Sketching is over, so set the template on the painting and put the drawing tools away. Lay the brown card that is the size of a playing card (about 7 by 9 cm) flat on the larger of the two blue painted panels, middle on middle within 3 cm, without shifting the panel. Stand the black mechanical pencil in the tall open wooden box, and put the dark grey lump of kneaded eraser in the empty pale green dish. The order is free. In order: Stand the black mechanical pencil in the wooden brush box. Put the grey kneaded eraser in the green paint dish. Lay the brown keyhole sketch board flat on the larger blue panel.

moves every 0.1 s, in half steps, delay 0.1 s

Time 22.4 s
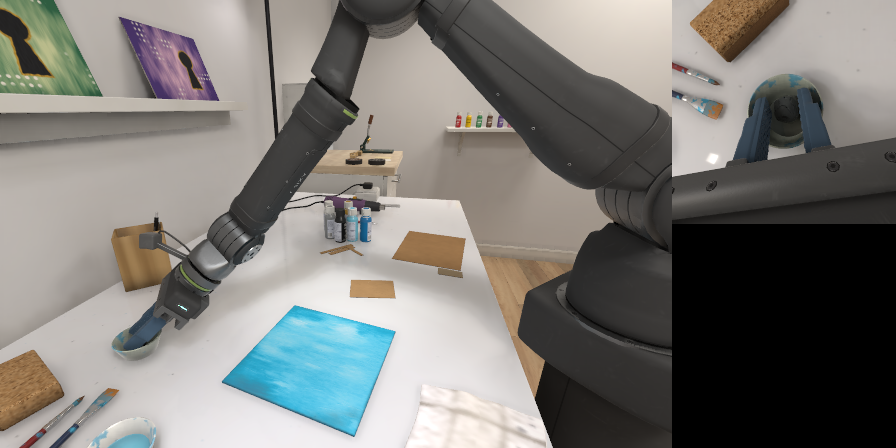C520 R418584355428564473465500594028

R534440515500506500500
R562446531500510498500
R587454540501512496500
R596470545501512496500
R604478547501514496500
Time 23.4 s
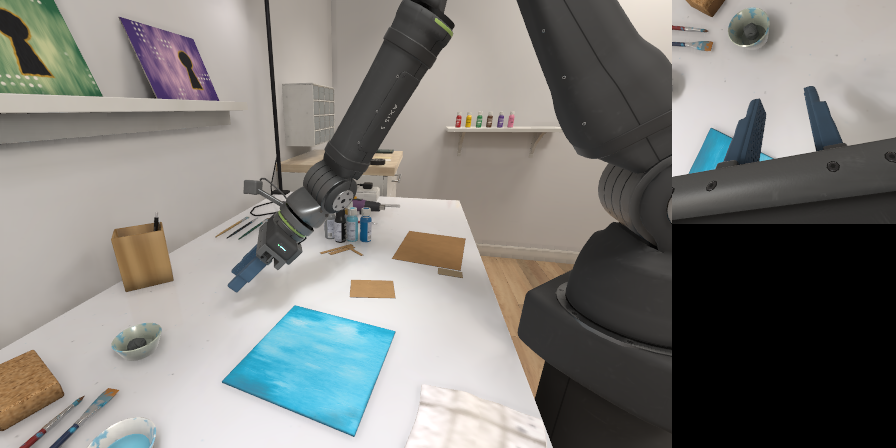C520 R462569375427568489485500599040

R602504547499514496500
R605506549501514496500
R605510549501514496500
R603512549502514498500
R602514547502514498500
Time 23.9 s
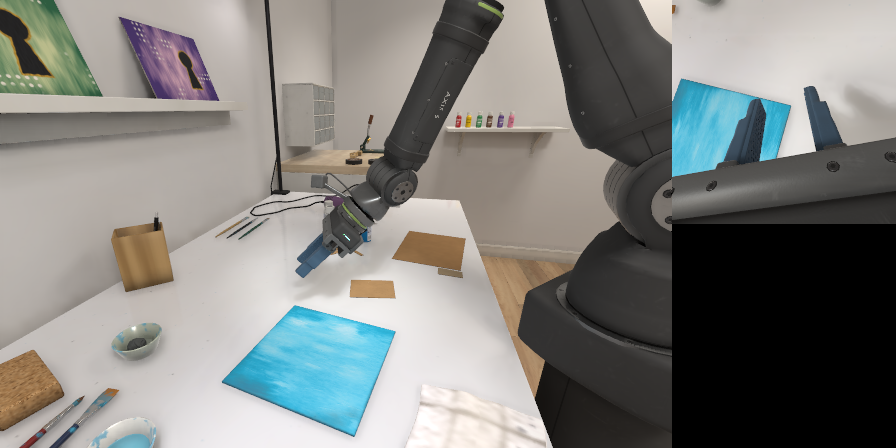C520 R488571388428570498497501600040

R604516547501514496500
R598518544501514496500
R587520540499512496500
R568518532499510496500
R548512522
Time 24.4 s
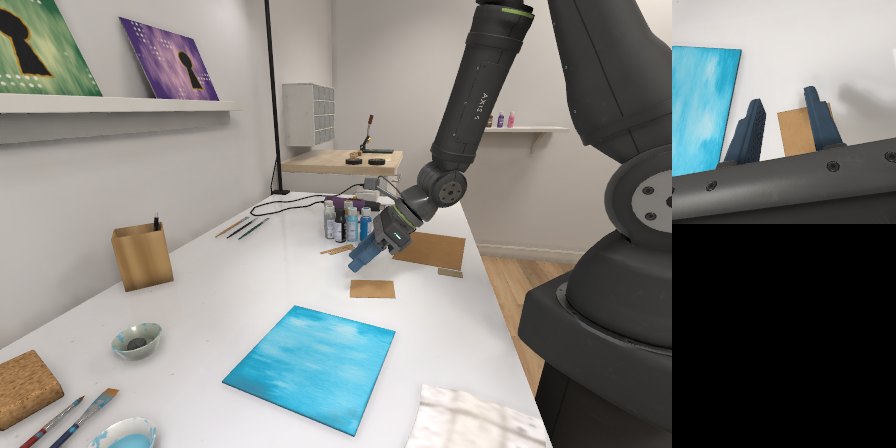C520 R512575399430572506509500600040

R523506509
R507502505502502500500
hold
R500500500500500500500
hold
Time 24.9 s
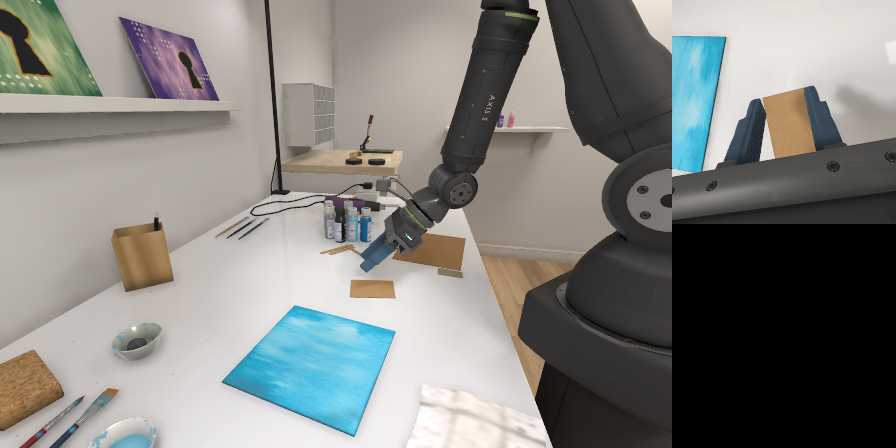C520 R515576400431572507510500600040

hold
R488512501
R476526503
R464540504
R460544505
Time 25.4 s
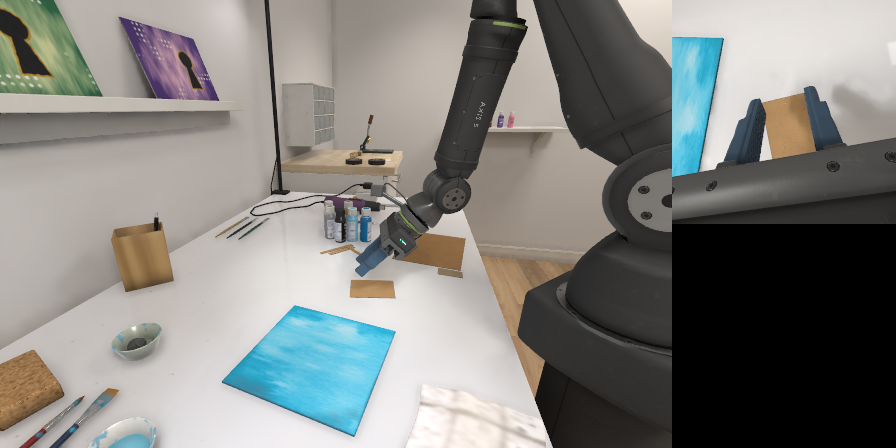C520 R510580401431572507510500600040

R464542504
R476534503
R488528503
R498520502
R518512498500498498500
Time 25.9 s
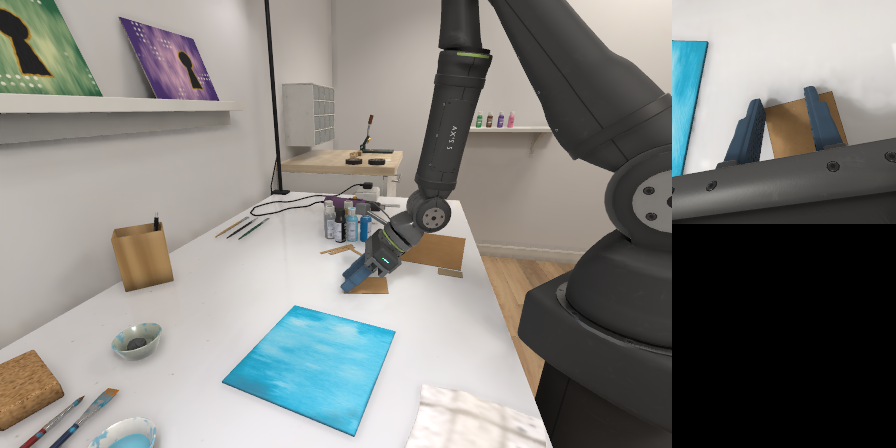C520 R505589402431572507510500600040

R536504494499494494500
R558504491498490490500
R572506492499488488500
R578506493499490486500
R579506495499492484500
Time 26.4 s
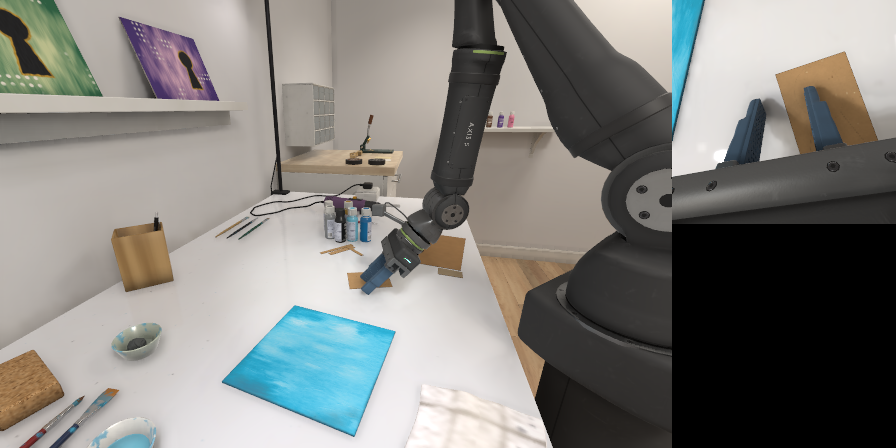C520 R519589400436576502502499600040

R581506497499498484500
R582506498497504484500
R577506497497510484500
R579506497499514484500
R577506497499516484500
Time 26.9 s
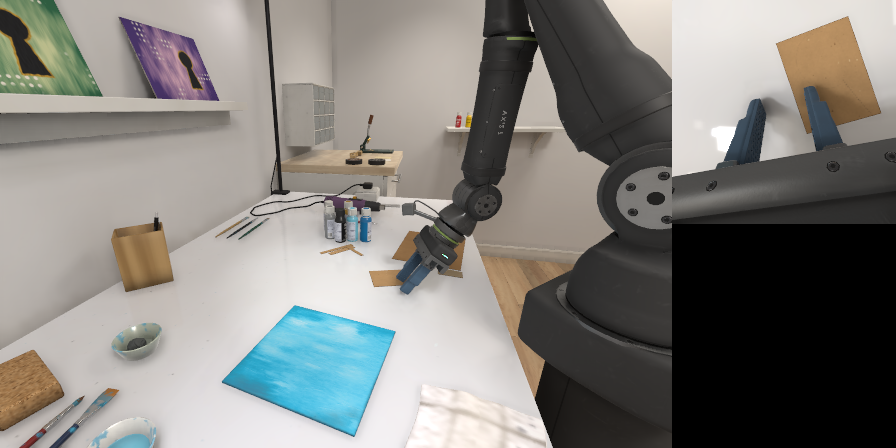C520 R539589400445584504505499600040

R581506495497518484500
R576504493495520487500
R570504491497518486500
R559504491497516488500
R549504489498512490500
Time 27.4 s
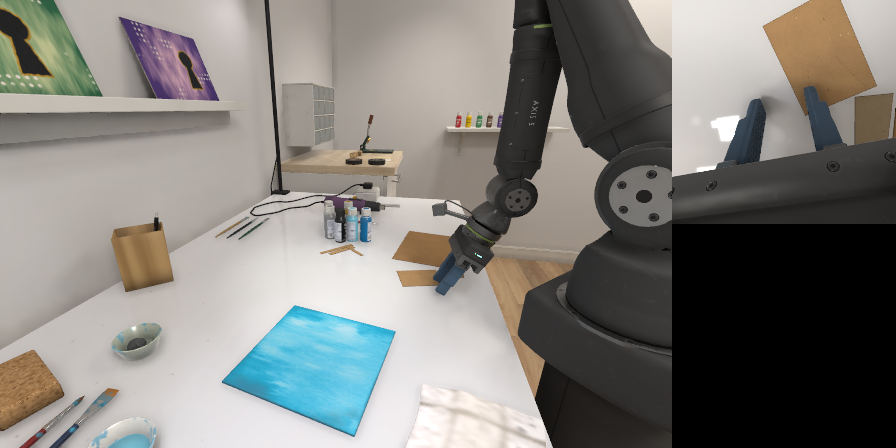C520 R558589399456589510521500598040

R537504492497510495500
R529502494497506497540
R520490498499504496540
R516478497500502498540
R534476488500500498540
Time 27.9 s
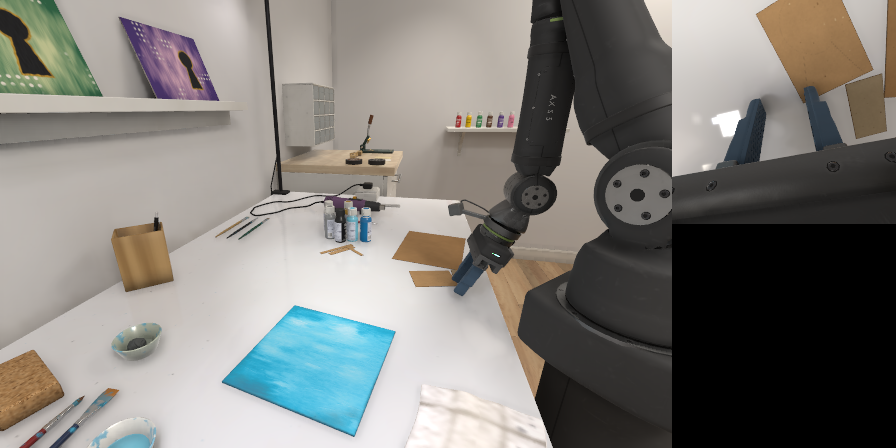C520 R565587397459591511526500597040

R560484483500500500540
R573490480500500500533
R571492480
R558494483
R543496489
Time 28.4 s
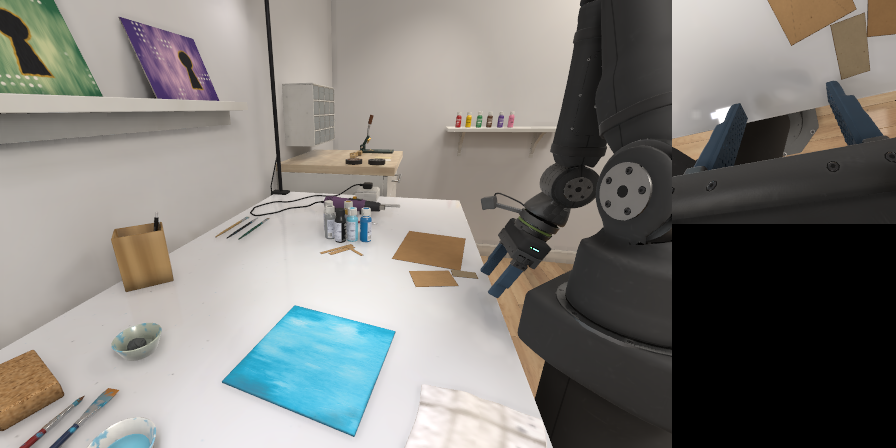C520 R582584393459590511526500597094

R521498495
hold
hold
hold
hold
R498490500500498500500
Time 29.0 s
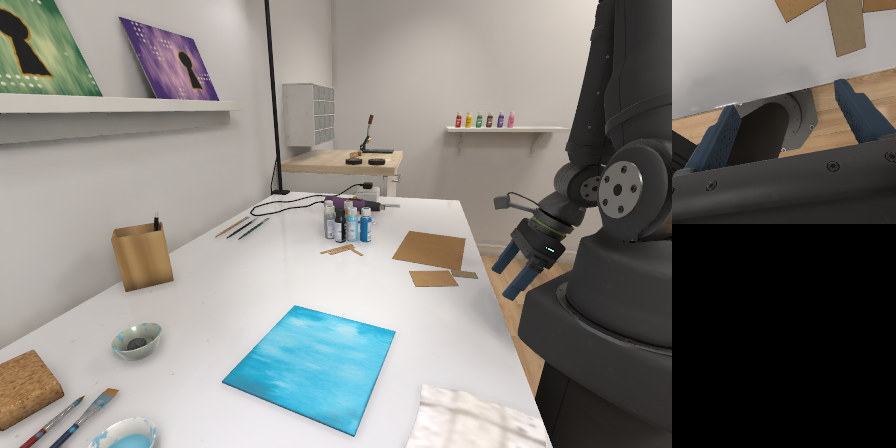C520 R584584392459591511526500597094

R498480502503494497500
R497480505508484492500
R495484507512474487460
R493488508513468485460
R493488508515468484460
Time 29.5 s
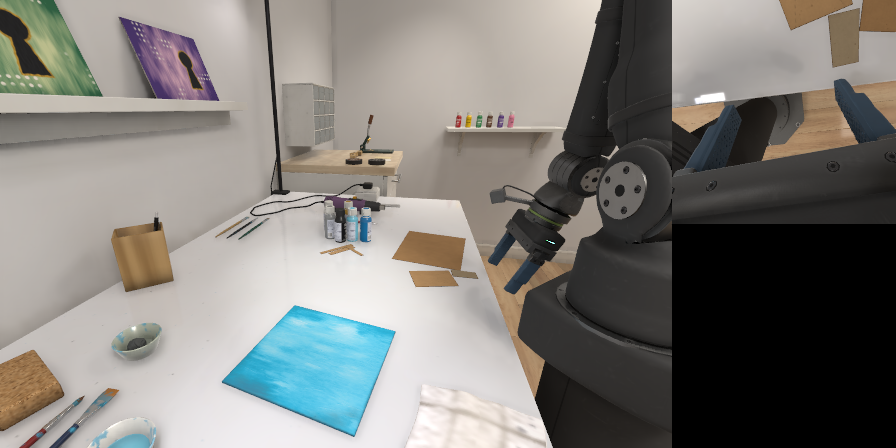C520 R583580393465593512509491599094

R492490510515468484500
R490492510513468483460
R489492515515466482500
R487492515515466482500
R485494518515468482500
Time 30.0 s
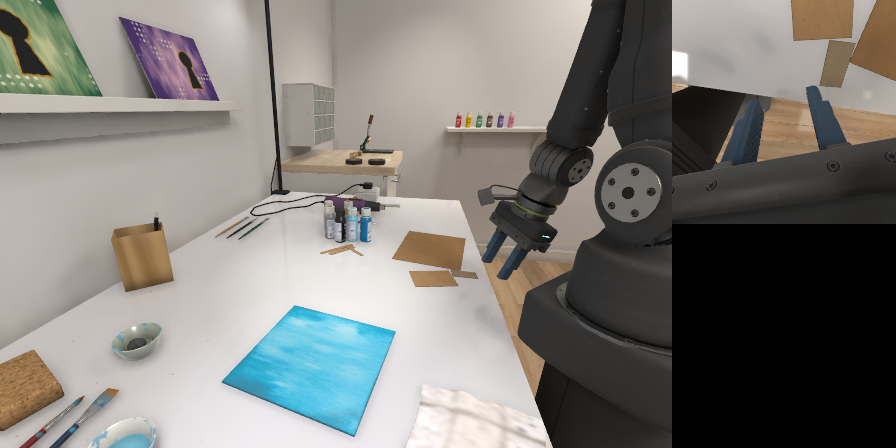C520 R581577396475596515477479595044

R482496520515468482500
R480496523517470482500
R477498524516470480500
R475500526518472478500
R475502528518472478500
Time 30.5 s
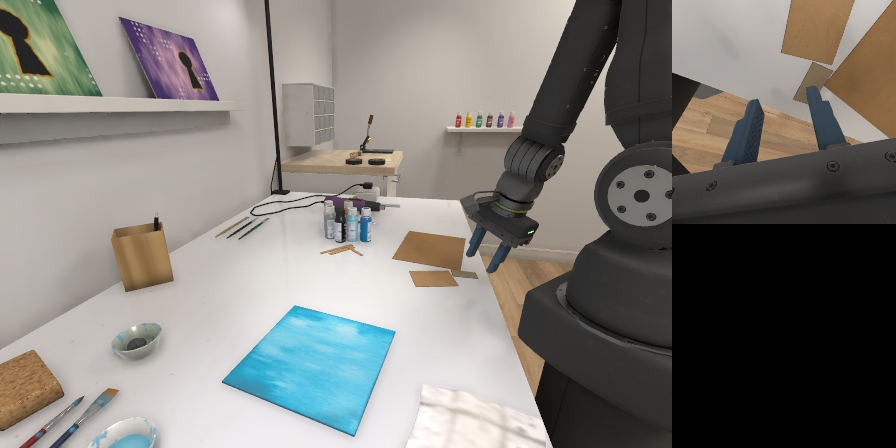C520 R575577402487596524448473581044

R473502528518472478500
R474502530518474478500
R473504528517472476500
R475504528515472476500
R477504526516470478500
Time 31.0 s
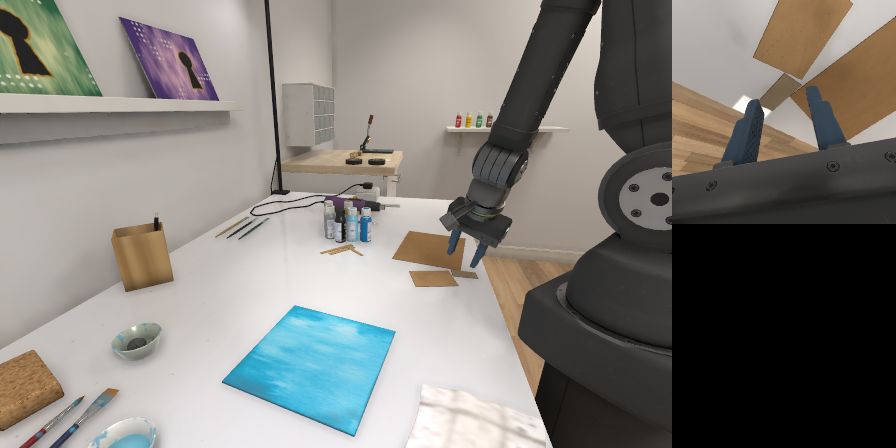C520 R568578410499593536425475561044

R478504523516470480500
R480504521514470481500
R480506521514470481500
R480506521514468481500
R478506521514468481500
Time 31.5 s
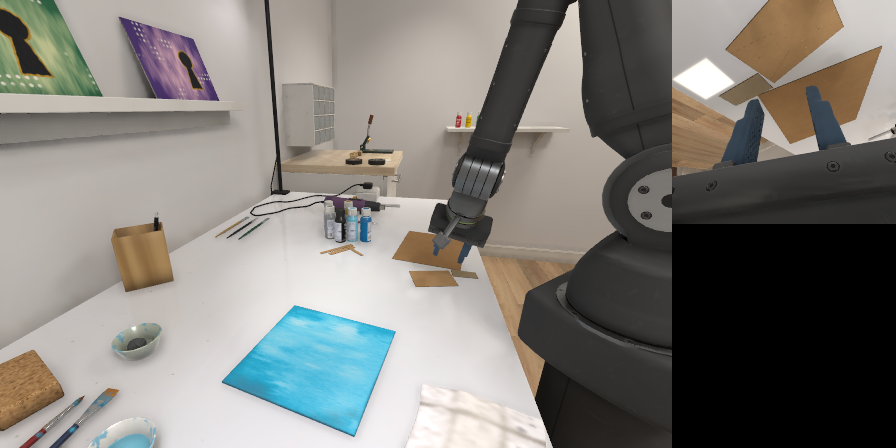C520 R563579415503587549407484534044

R478506521515468482500
R478508523517468482500
R478508521517470484500
R480506519515474484500
R485504514510480490500
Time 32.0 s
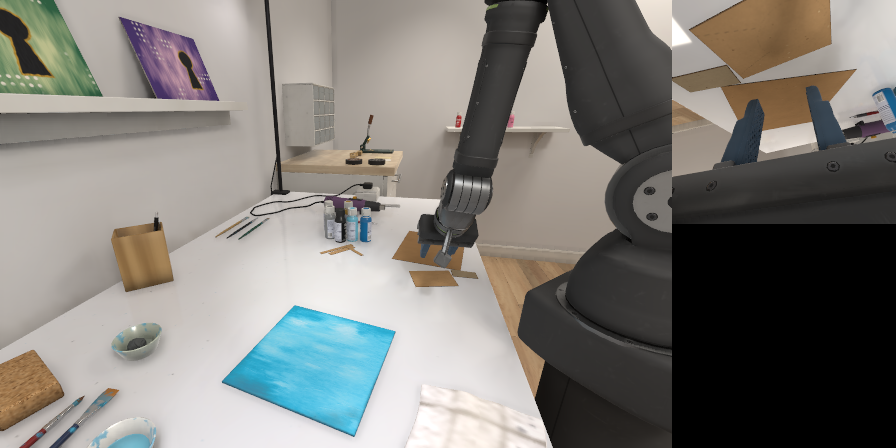C520 R557581421501579561400496507044

R488506511508486492500
R495516507505492495500
R497526505
R500530502
R500528502
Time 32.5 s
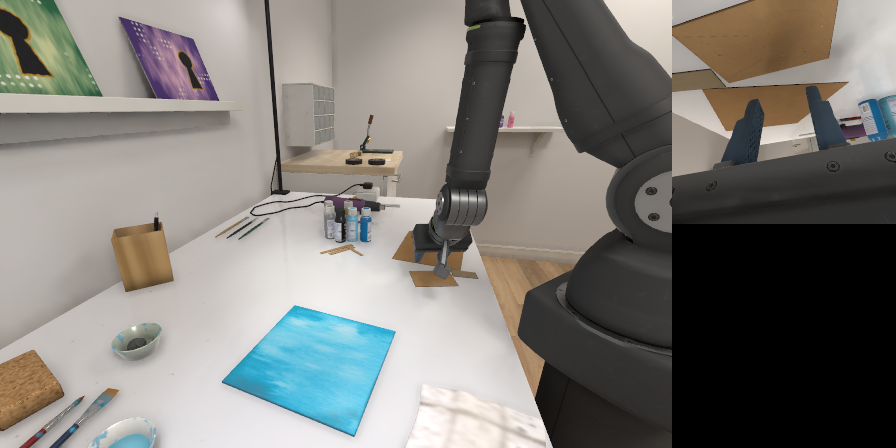C520 R556586422500576565400500499044

R500524500
R500518500
R500510500
hold
hold
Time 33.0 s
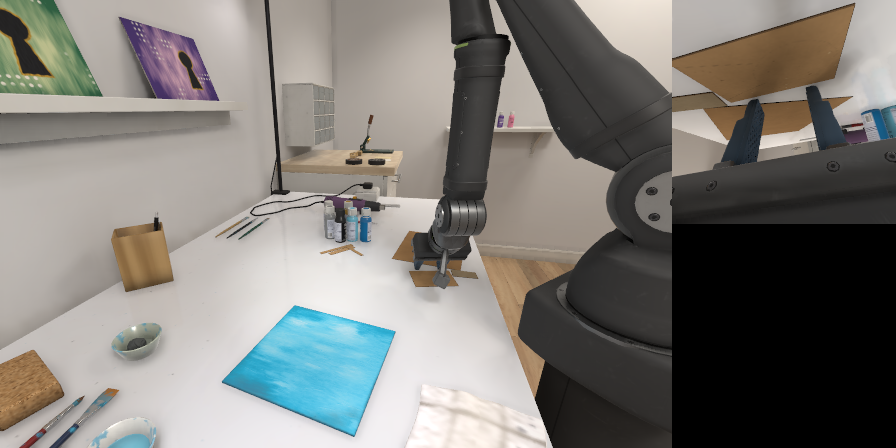C520 R556589422500576565400500499044

R501504494
R498504482
R497504470
R496504464
R495504466
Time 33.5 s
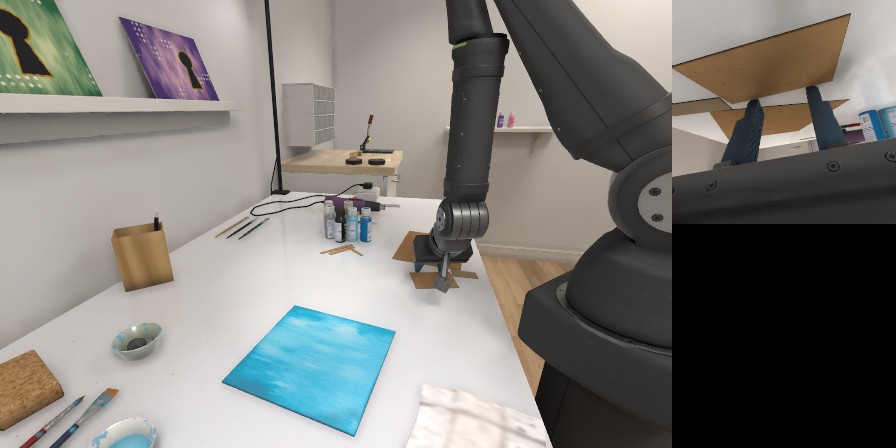C520 R555589418500576565400500500044

R494504464
R495504466
R496500472
R497484484
R497470497496502501496
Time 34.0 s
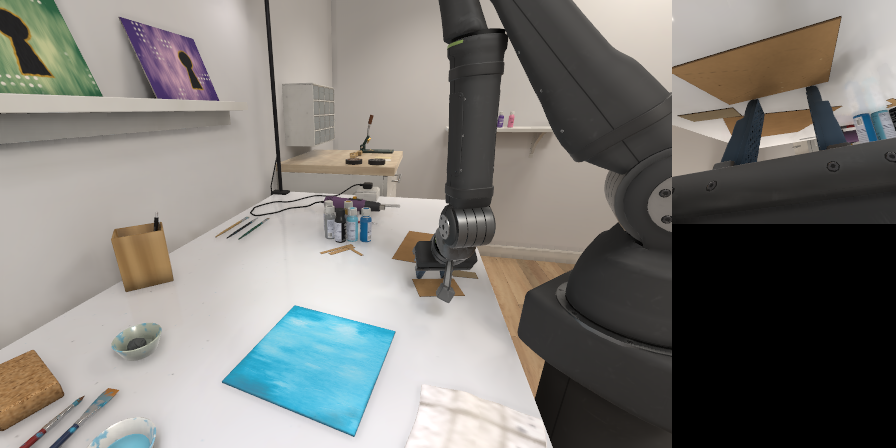C520 R554588411500576565400500500044

R500472500492510508500
R500486498488520513500
R499494496485526516500
R497496497485528518500
R499496496484530520500
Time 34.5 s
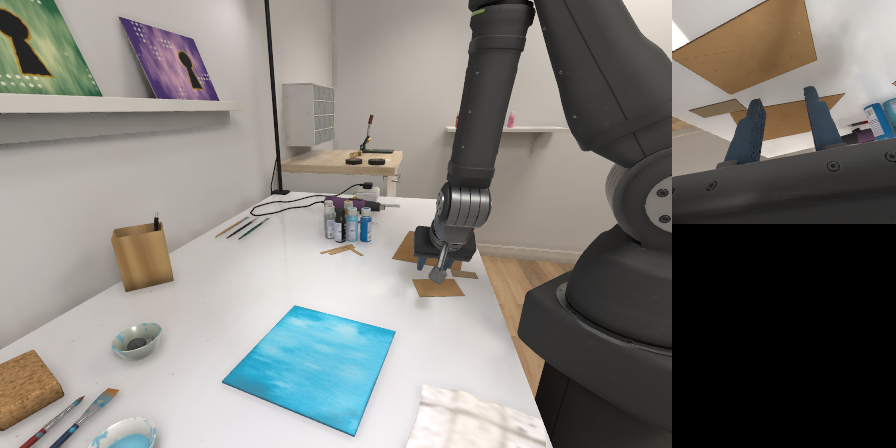C520 R554584410502582557402490517040

R499496494484530520500
R498496492484530520500
R496496493482530520500
R497496495482528522500
R497496495482528522500
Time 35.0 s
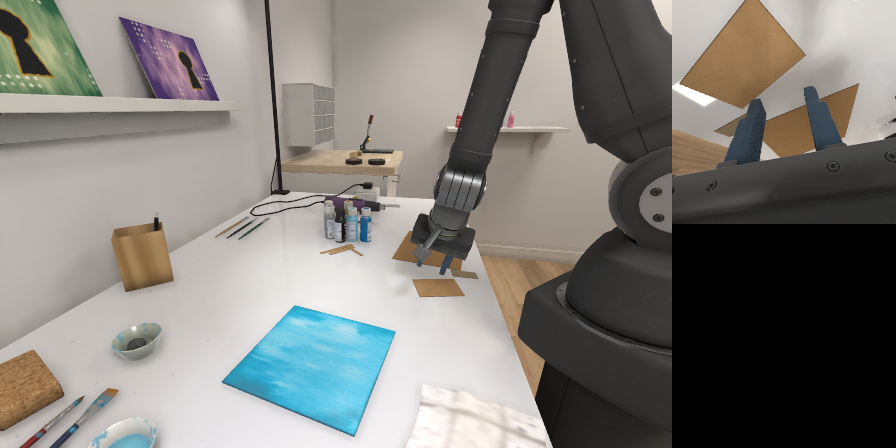C520 R553583409499590543413478545040

R496496491480526523500
R494496491480524523500
R492494492479522525500
R492494490477518527500
R491494488475516528500
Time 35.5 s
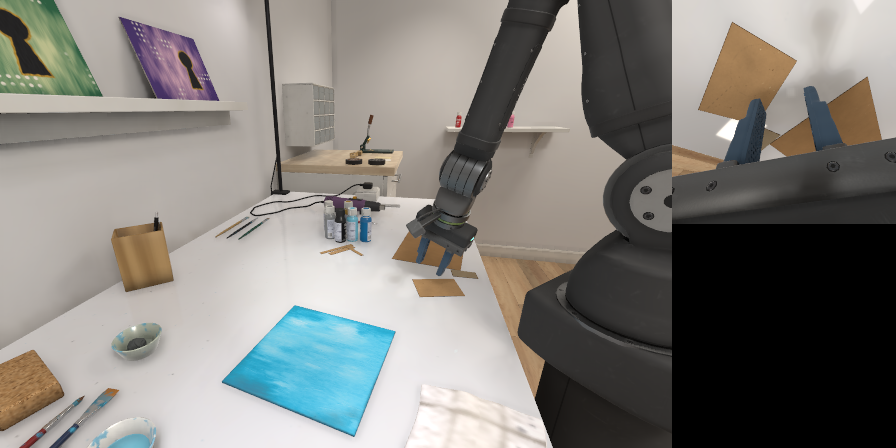C520 R551581406487595527431471566040

R491494488475516528500
R490494490475518526500
R490494490477520524500
R492496490478522523500
R492498492478524521500
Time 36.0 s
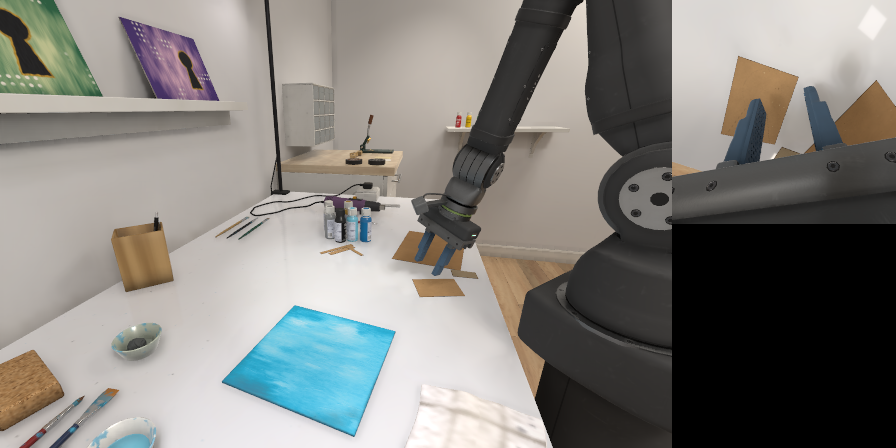C520 R549580403468594511450474583040

R492498492478526521500
R492498492480528521500
R492498493480528521500
R492498493480528521500
R492498493480528519500
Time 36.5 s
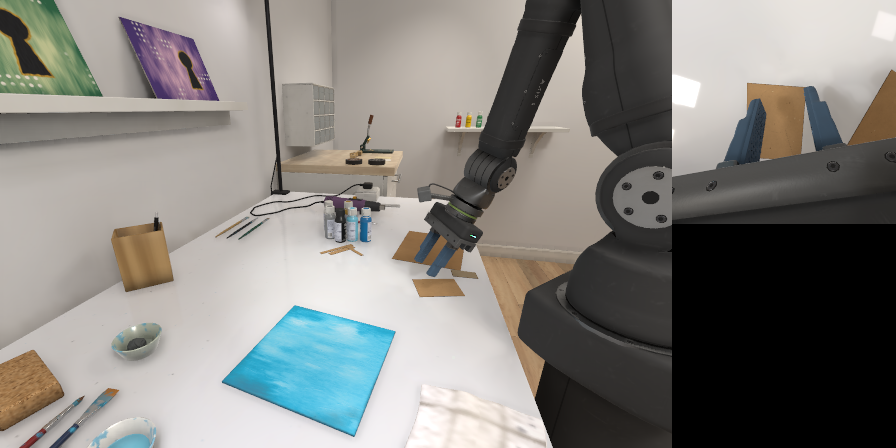C520 R547579401453588503476484596040

R492498493480528519500
R493498495482526518500
R493498497483522518500
R495498497489518515500
R498500498492512510500
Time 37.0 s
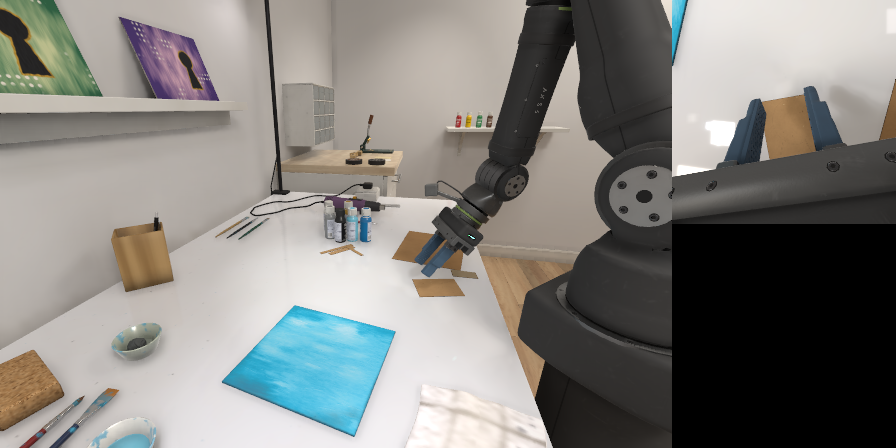C520 R545579400440580501499498600040

R498500498495508505500
hold
R500500498
hold
R498502500
R490516500500498500500
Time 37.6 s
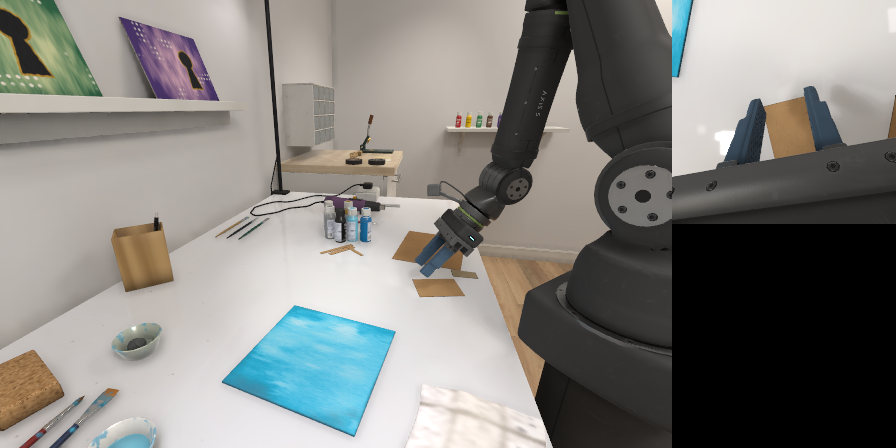C520 R545579400438579502503500600040

R480532500
R476540501
R480538502
R488532503
R496524501
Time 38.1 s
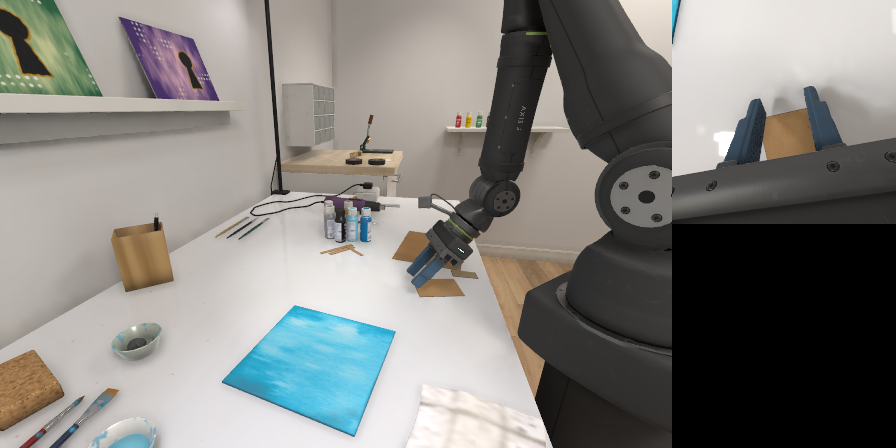C520 R540587400438579501502500600040

R510514500500502498500
R522504499499506496500
R531504501500512492500
R533504501500516490500
R533504499498516490500
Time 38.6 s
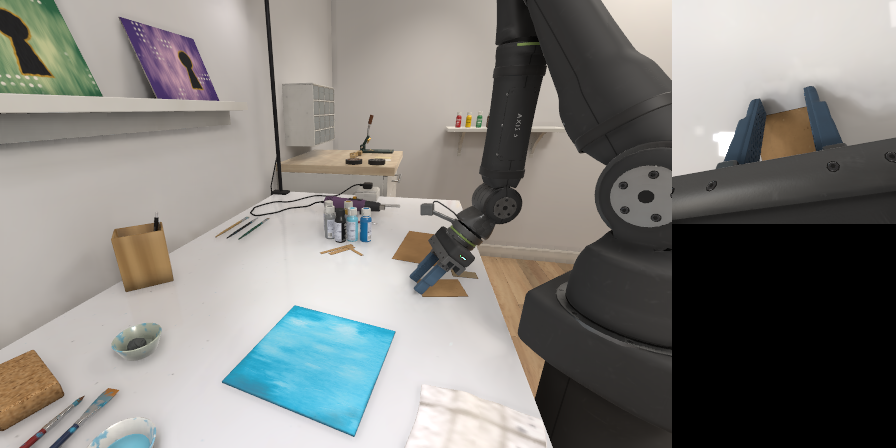C520 R544589401441580504507500600040

R536504498497516488500
R534504499497516488500
R534504495497516488500
R538504494497514486500
R543504491497512484500
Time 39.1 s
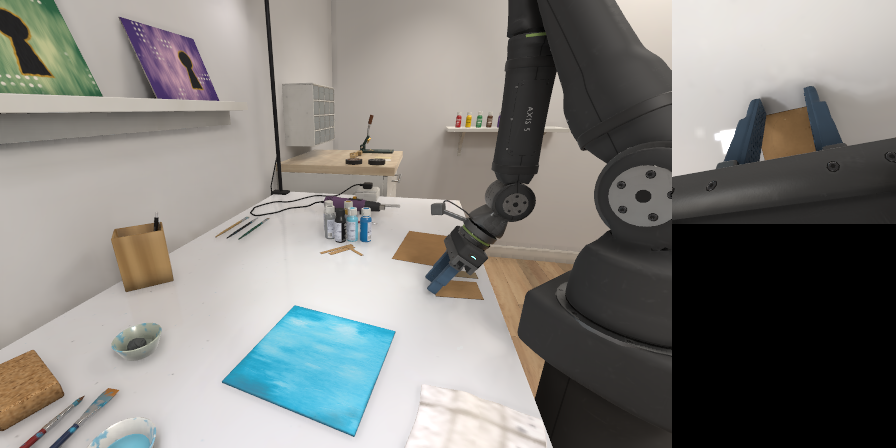C520 R553589400449585511521500598040

R545504490497508486500
R543504489497504488500
R535504490498500490500
R529502492498500492540
R521490495499500494540
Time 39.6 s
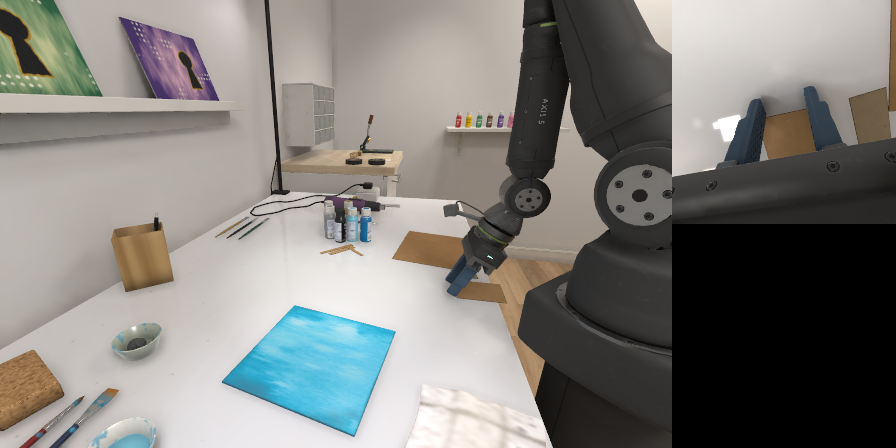C520 R562590398457590512526500597040

R518478496499500496540
R537476490500500498540
R562482482500500500540
R575488479500500500538
R573492478
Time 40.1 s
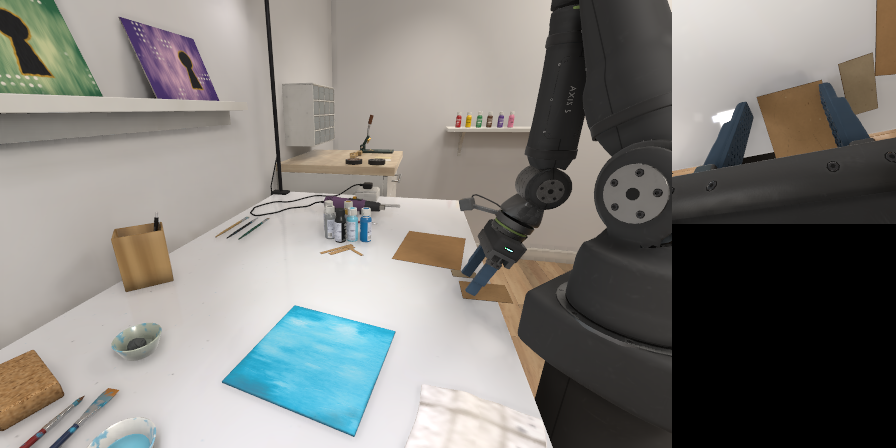C520 R573585395459591511526500596080

R558494483
R540496487
R520498496
R508500498
hold
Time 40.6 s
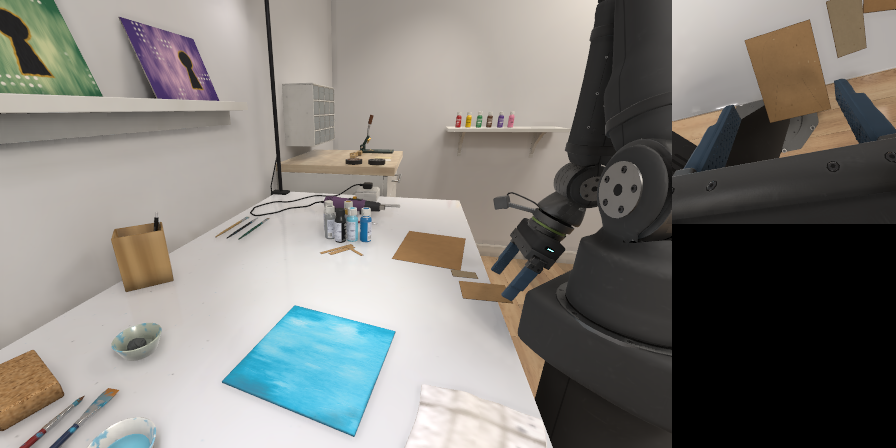C520 R584584392459591511526500596094

hold
hold
hold
R504512507500496500500
R507524513500492500500
R506528511500492500500
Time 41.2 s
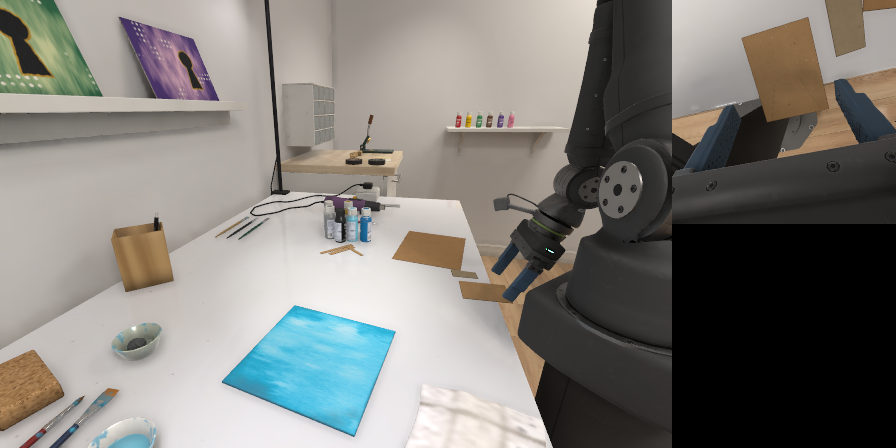C520 R585587393459591510523500597094

R505522505
R502518502500498500500
R500514500
R500508500
hold
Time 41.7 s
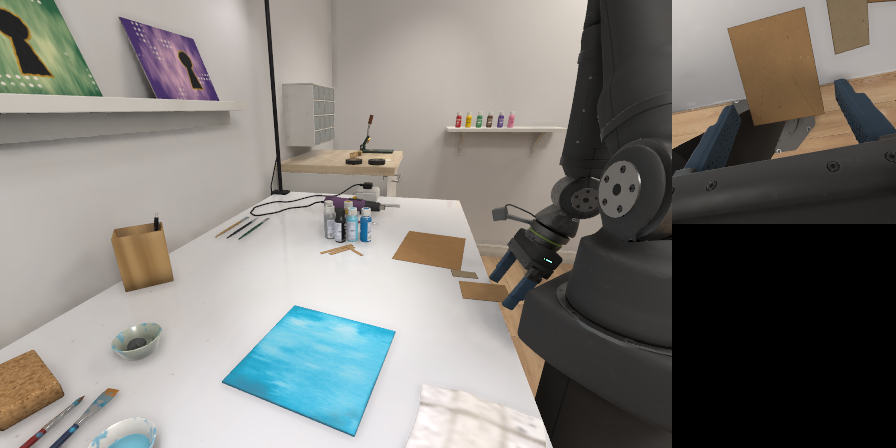C520 R586591394459591509521500598094

hold
R500500500500500500472
hold
hold
hold
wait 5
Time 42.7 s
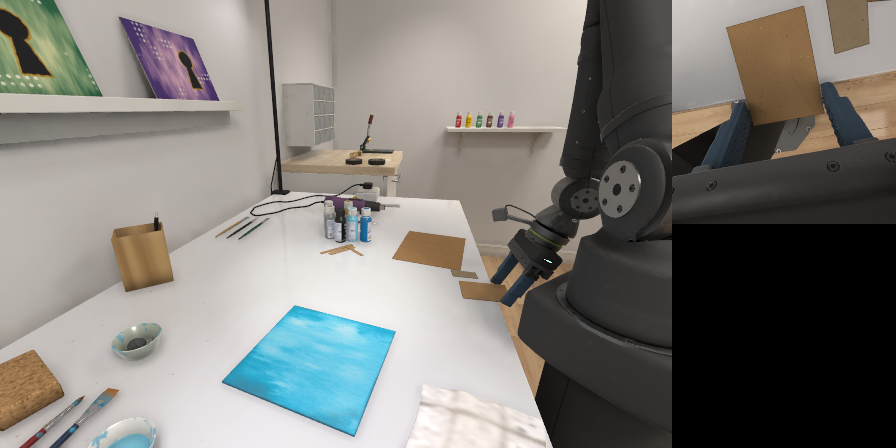C520 R586591394459591509521500598070

hold
R500484500
R493464497500498500500
R470448486500490498500
R441444476500482498500
R417448467500474498500
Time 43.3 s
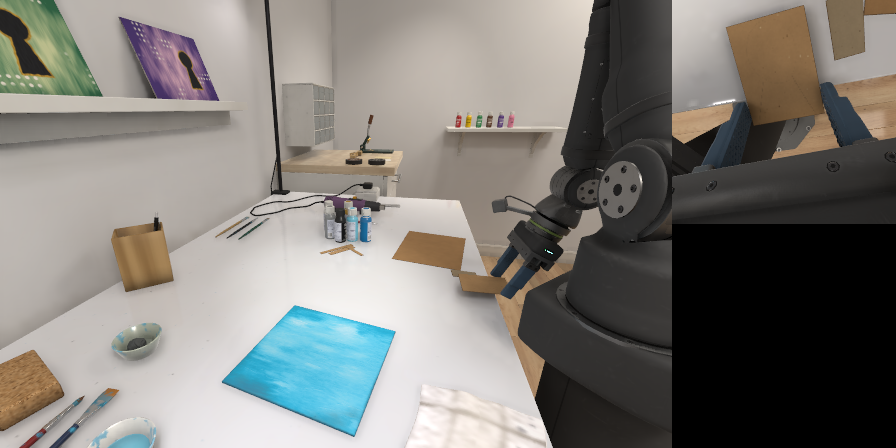C520 R582583392459591507517500599070

R407460461500472498500
R398470457500470498500
R396476455500470500500
R396484457498470500500
R394488456498470500500
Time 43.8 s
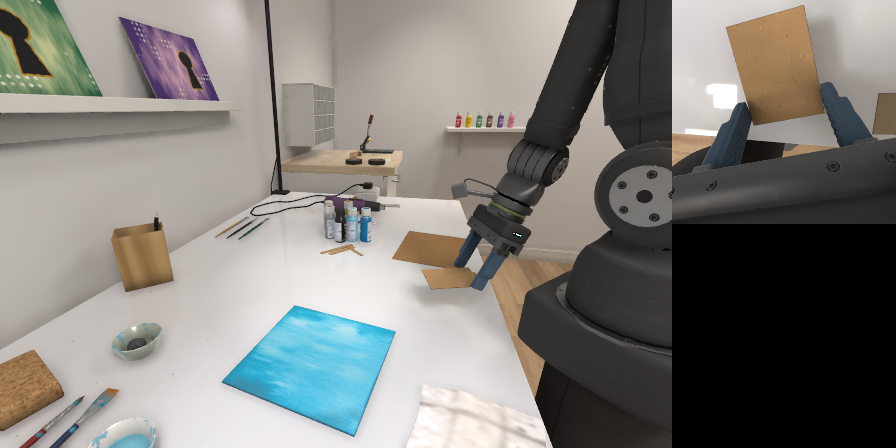C520 R557574382461592498492499600070

R393492458498470500500
R394494458500470498500
R392498456500470498500
R394502456500470498500
R394508458500470498500
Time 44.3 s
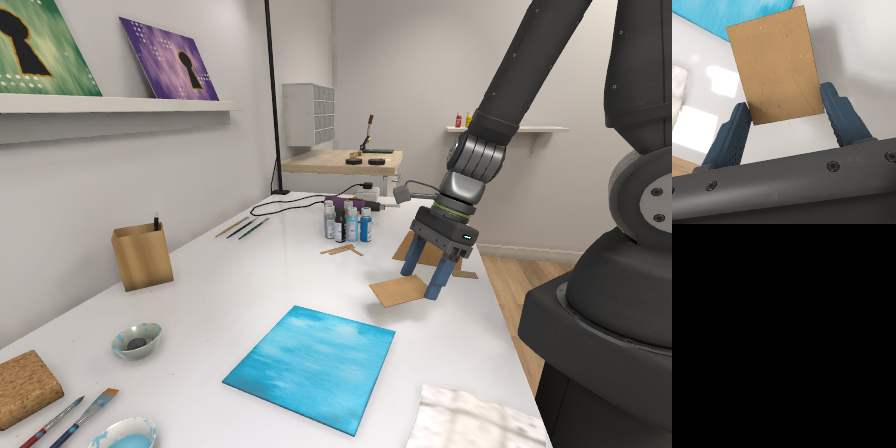C520 R530573370465593488466500594070

R394512458500470500500
R401516460500472500500
R413518466500476500500
R431516474500482498500
R453512482500486500500
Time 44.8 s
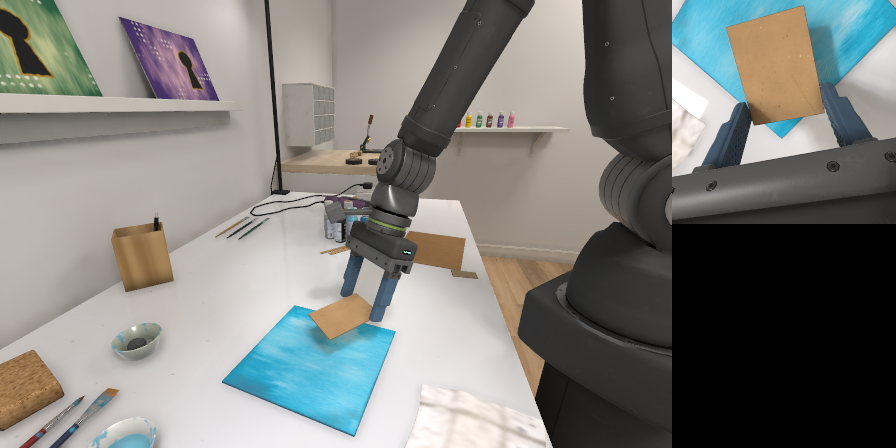C520 R506576359471594481444500583070

R477506491
hold
hold
hold
hold
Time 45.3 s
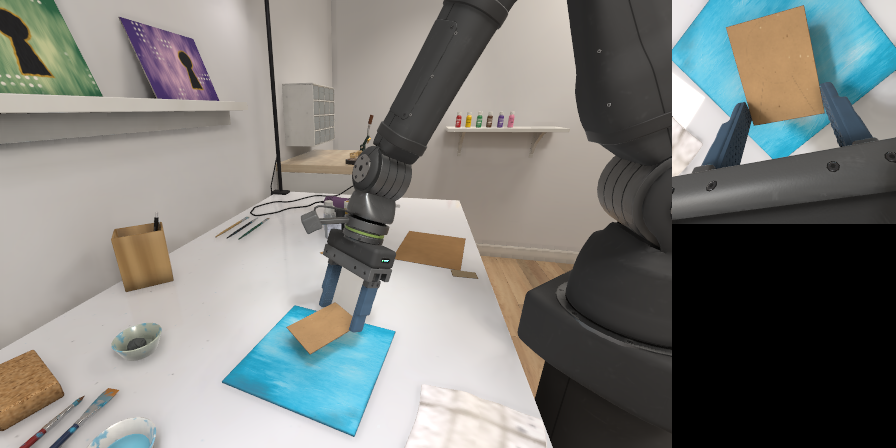C520 R501578357471594479440499580070

R493516495
R486532491
R484540491
R488538492
R493532495
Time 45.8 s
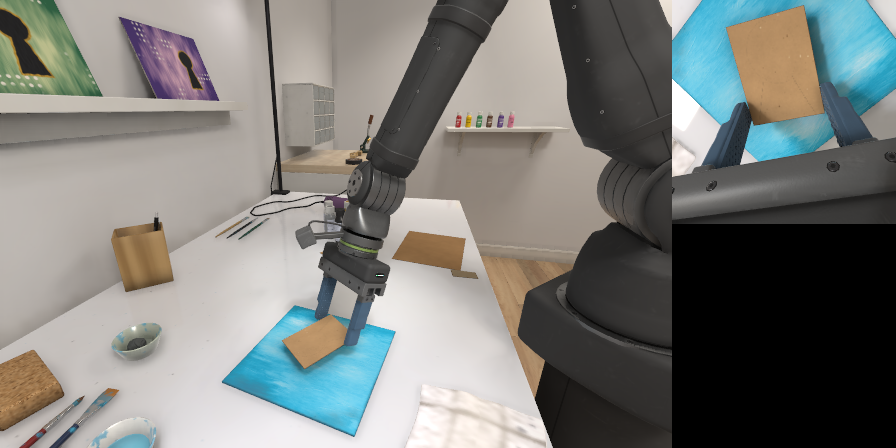C520 R499585356472594479440500580070

R497524497500500500512
R498512500
R500506500
hold
hold
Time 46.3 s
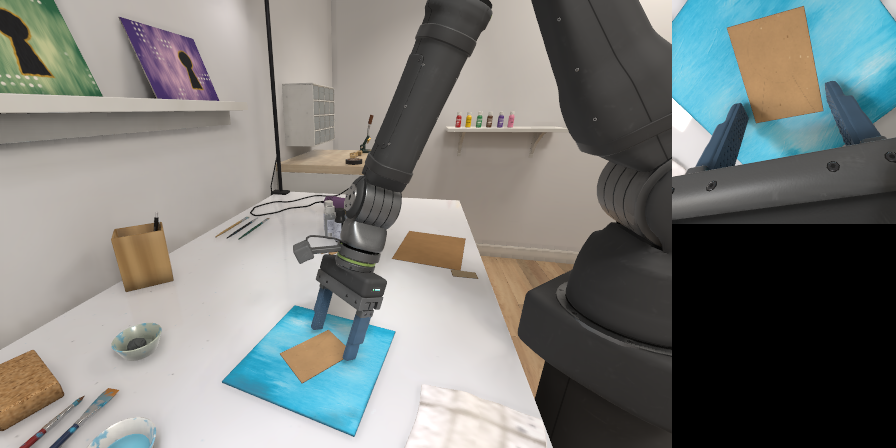C520 R498588355472594479440500580082

hold
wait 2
R500480500
R503458503
R515434511
R525422519500500500528
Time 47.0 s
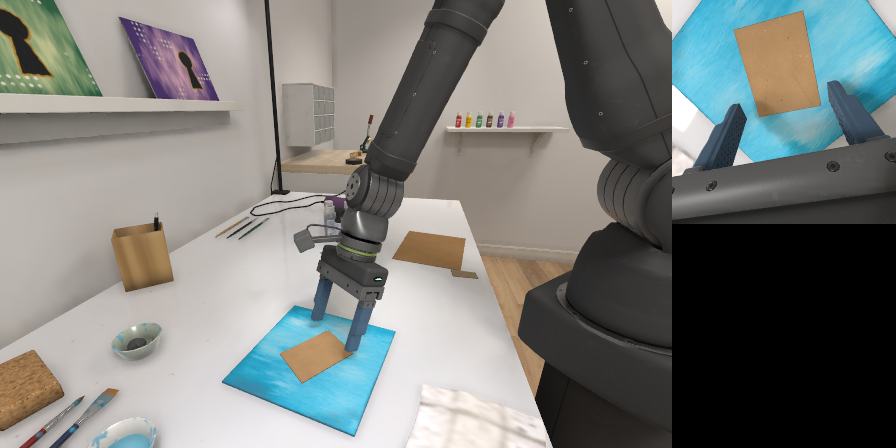C520 R499580356472594479440500580082

R537422527
R544436531
R541452528
R527470519500500498500
R515484511
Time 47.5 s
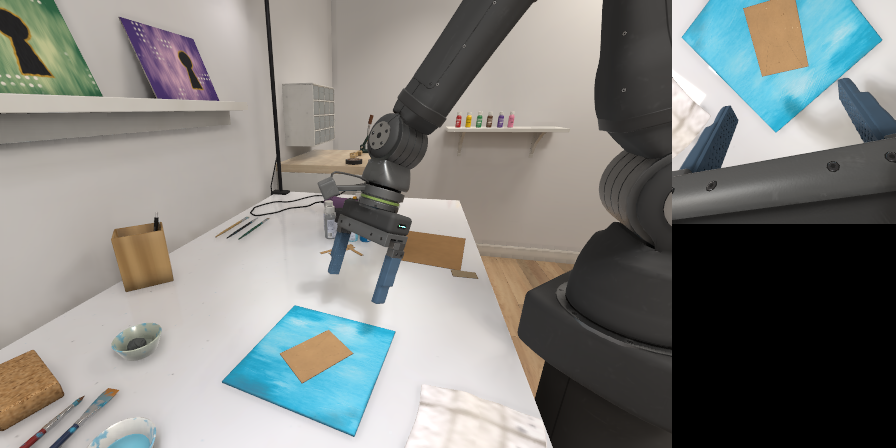C520 R509565363471594479440500580110

hold
hold
hold
hold
hold
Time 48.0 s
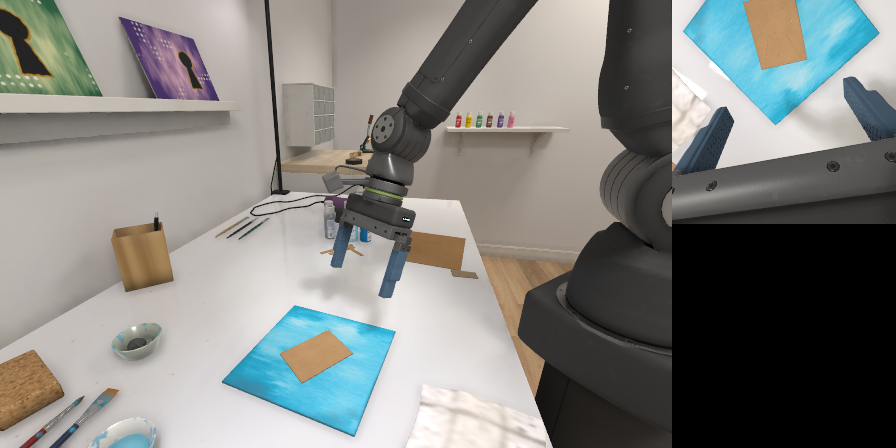C520 R509564364472594479440500580110

hold
hold
hold
hold
hold
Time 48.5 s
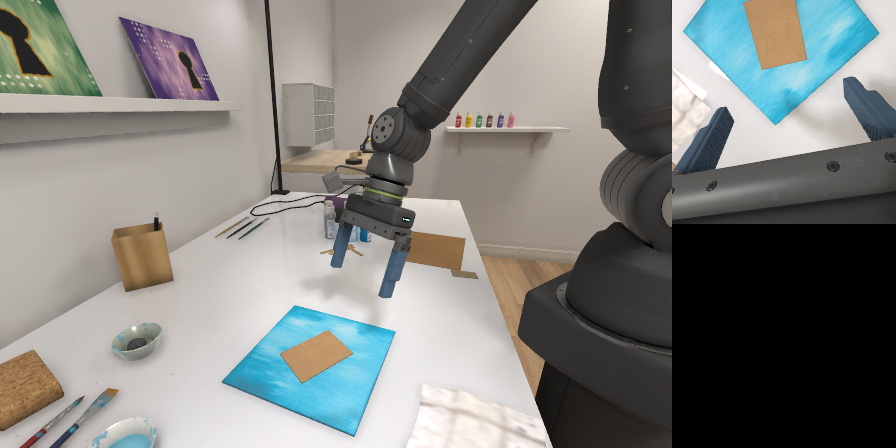C520 R509564364472594479440500580110

done
